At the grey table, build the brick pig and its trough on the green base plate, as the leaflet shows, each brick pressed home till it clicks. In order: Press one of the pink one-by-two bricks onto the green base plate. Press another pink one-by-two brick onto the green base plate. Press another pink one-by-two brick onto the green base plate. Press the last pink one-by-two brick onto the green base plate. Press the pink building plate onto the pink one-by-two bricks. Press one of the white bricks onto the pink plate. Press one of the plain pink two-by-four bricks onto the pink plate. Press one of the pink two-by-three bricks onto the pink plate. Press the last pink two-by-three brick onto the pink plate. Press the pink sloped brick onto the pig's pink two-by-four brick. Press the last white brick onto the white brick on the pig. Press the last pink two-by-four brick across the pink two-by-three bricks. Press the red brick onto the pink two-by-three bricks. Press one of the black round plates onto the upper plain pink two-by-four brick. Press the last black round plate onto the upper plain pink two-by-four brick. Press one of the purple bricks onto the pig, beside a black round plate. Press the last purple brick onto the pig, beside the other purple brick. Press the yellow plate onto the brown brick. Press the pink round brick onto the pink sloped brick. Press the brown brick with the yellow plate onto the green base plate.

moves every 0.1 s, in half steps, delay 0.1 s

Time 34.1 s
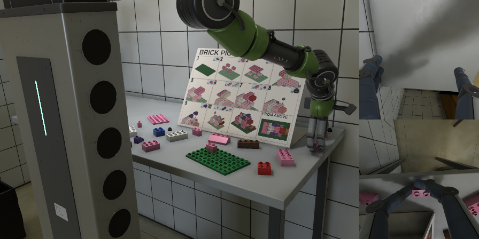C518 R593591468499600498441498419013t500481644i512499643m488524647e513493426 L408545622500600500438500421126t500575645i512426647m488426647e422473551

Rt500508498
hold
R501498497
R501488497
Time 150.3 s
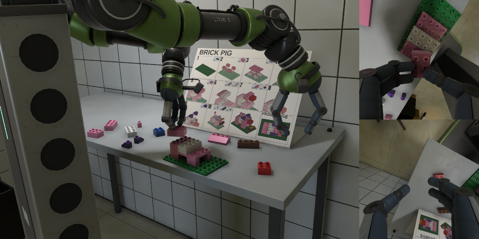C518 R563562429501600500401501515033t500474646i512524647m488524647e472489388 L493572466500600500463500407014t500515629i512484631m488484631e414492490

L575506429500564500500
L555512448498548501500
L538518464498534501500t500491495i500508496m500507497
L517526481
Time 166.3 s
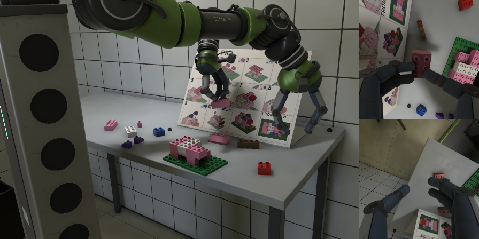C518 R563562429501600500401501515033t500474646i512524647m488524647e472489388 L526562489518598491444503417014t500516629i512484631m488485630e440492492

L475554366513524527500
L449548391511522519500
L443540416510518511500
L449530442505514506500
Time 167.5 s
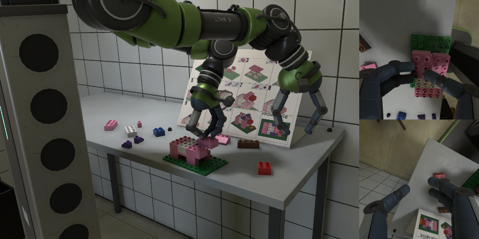C518 R563562429501600500401501515033t500474646i512524647m488524647e472489388 L512579460499600500428499431014t500516629i512484631m488485630e447490486

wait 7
L497498499
hold
hold
hold
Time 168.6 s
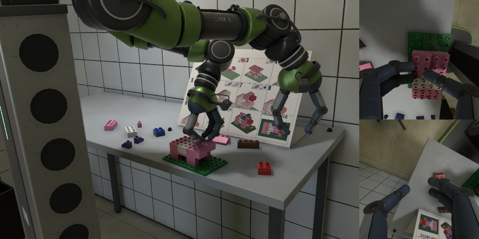C518 R563562429501600500401501515033t500474646i512524647m488524647e472489388 L511581460499600500428499431014t500516629i512484631m488485630e446491486

L496500500
hold
L494502501
L496504500
hold
L497506499
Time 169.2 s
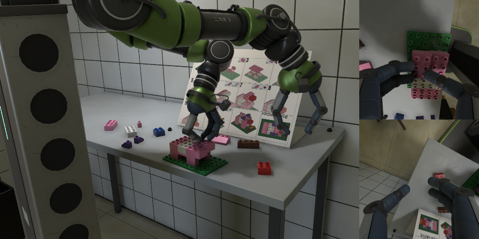C518 R563562429501600500401501515033t500474646i512524647m488524647e472489388 L510581460499600500428499431014t500516629i512484631m488485630e445491486

L500506500
L498508501
L498512501
L498520501t500491495
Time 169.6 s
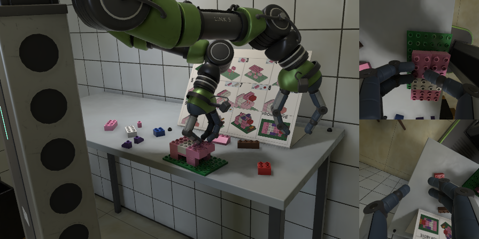C518 R563562429501600500401501515033t500474646i512524647m488524647e472489388 L510582460499600500428499431014t500516629i512485631m488485630e446491486

L498526501t500490495i500509496m500507498
L498526501t500489494m500508497
L498524501t500488494i500510495m500509496
L498524501500500500500i500510496
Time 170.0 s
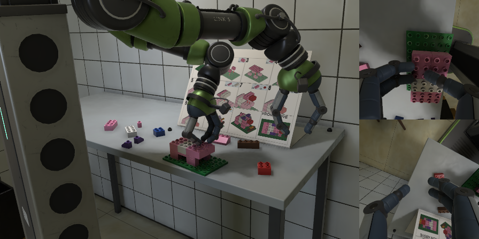C518 R562562429501600500401501515033t500474646i512524647m488524647e472489388 L510583460499600500428499431015t500516628i512484630m488485630e447490486

Lm500509497
L498520501
L498510501
L498500501
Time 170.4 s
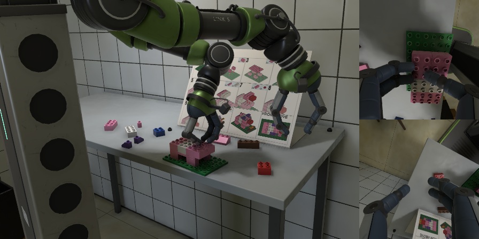C518 R562562429501600500401501515033t500474646i512524647m488524647e472489388 L510583460499600499428499431015t500517627i512484630m488485629e447490486

L498498501
hold
hold
hold
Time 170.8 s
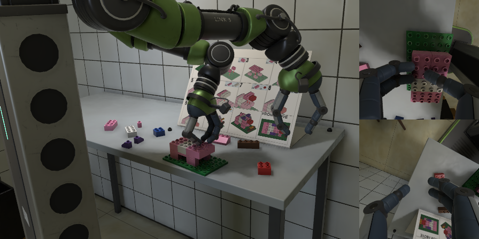C518 R563562429501600500401501515033t500474646i512524647m488524647e472489388 L510583460499600499428499431014t500516629i512485631m488485630e447491486

hold
L501500502
L503500507
L512500516
L518500525t500489495i500509496m500508497
L523500529t500491496i500507496m500506497
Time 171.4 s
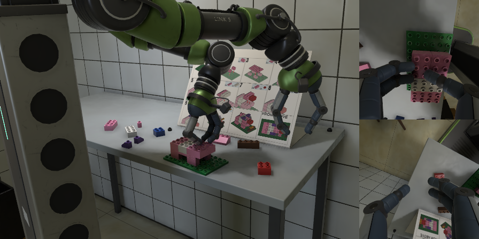C518 R563562429501600500401501515033t500474646i512524647m488524647e472489388 L511583461499600499428499431014t500516629i512485631m488485630e447490486

L523500529
L518502525
L513502518
Lt500491495i500508496m500507497
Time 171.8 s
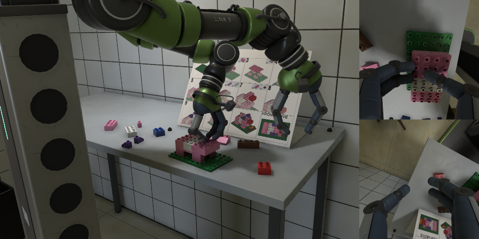C518 R563562429501600500401501515033t500474646i512524647m488524647e472489388 L515583466499600499428499431014t500516629i512485631m488485630e451490487

Lt500490494i500509495m500508496
Lt500488493i500510495m500509496
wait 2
L498498501t500494497i500505498m500505498
Lt500501500i500501500m500501500
L498494501t500502500i500498500m500498500
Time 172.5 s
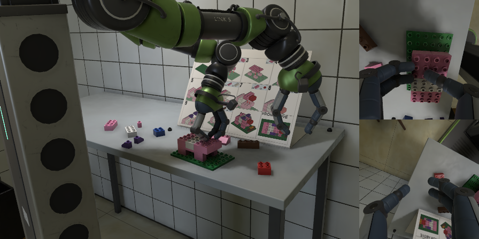C518 R563562429501600500401501515033t500474646i512524647m488524647e472489388 L516583467499600499428499431014t500516629i512485631m488485630e452489487

L497492499t500503500i500497500m500497500
L497484499t500504500i500494500m500495500
L497478499t500505500i500493500m500493500
L497466499t500505500
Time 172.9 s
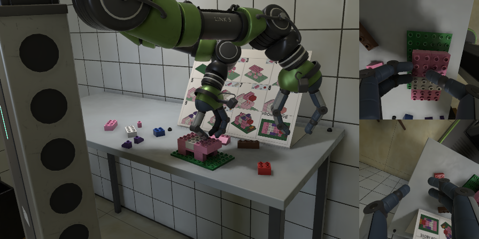C518 R563562429501600500401501515033t500474646i512524647m488524647e472489388 L516581467499600500428499431021t500520629i512481631m488482630e451490487

L498456501
L498456501
L497462499
L497476499
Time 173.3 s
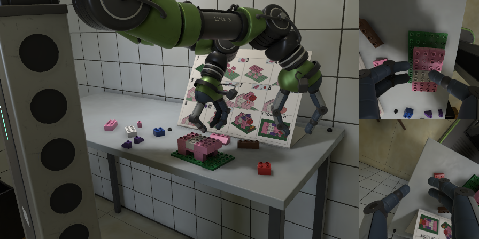C518 R563562429501600500401501515033t500474646i512524647m488524647e472489388 L516575467499600500428499431030t500524629i512477631m488477630e448490487

hold
hold
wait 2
Lt500502503i500498502m500498503
Lt500513512i500488510m500488511
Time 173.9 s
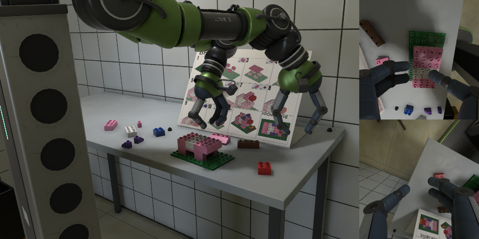C518 R563562429501600500401501515033t500474646i512524647m488524647e472489388 L516573467499600500428499431030t500524629i512477631m488477631e447490487

Lt500531517i500469516m500469516
Lt500542513i500461513m500461513
Lt500536505i500466506m500466506
Lt500521500
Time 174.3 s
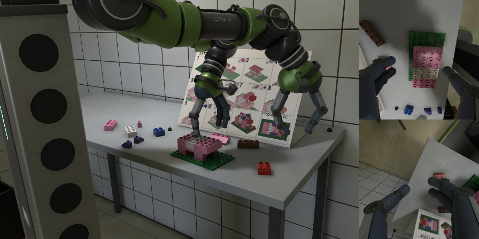C518 R563562429501600500401501515033t500474646i512524647m488524647e472489388 L516573467499600500428499431100t500560647i512443648m488443648e447490487

Lt500510499i500488499m500488499
Li500494499m500494499
hold
L499498503500496500500t500491500i500509500m500509500
L502496508500490500500t500488500i500512500m500512500
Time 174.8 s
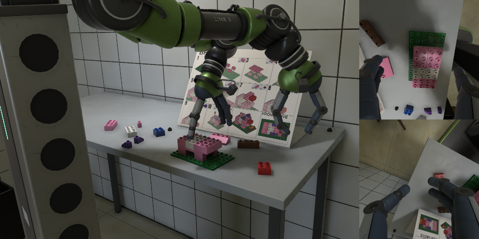C518 R563562429501600500401501515033t500474646i512524647m488524647e472489388 L516573467499600500428499431126t500575646i512426647m488426647e447490487

L504492518500476500500t500489499i500511499m500511499
L509488529499458498500t500497500i500499500m500499500
L512486541501438497500t500495501i500504501m500504501
L515486546502424499500t500497500i500503500m500503500
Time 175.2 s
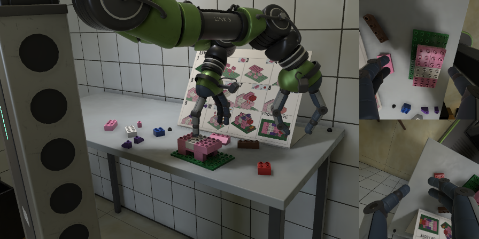C518 R563562429501600500401501515033t500474646i512524647m488524647e472489388 L517572469499600499436499423108t500563646i512438647m488438647e446491488

L516488548502416499500t500495500i500504500m500504500
L516492548500412500500t500488501i500508501m500508501
L515498546500410500500t500500499i500501499m500501499
L514504544502408499500t500497500i500503500m500503500
